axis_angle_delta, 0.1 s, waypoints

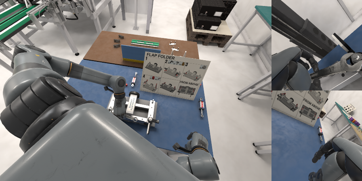R 322 -143 128, 0 -1 -100, 100 -8 0, 12, tips 17 27 124, 25 66 125, 6 44 74, -13 40 67. L 240 247 83, 4 -20 -98, 86 50 -7, 5, tips 17 -30 107, 25 -59 108, 6 -45 64, -14 -43 57. Base. Head 36 58. Camera 106 41 743, 43 31 -85, 59 -81 0

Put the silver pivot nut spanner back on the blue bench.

right position: 0.0 0.0 0.0; rotation: 0.13 0.04 -0.99 0.7; gripper: 1.2; thumb: 0.0 0.0 0.0; index: 0.0 0.0 -0.1; middle: 0.0 0.0 -0.1; ring: 0.0 0.0 -0.1
left position: 0.4 -0.4 0.2; rotation: -0.02 -0.11 -0.99 1.0; gripper: 0.0; thumb: 0.2 -0.7 -0.3; index: 0.0 0.6 -0.3; middle: 0.0 0.0 0.0; ring: 0.0 0.0 0.0
base: 0.0 0.0 0.0
head: -0.6 0.1
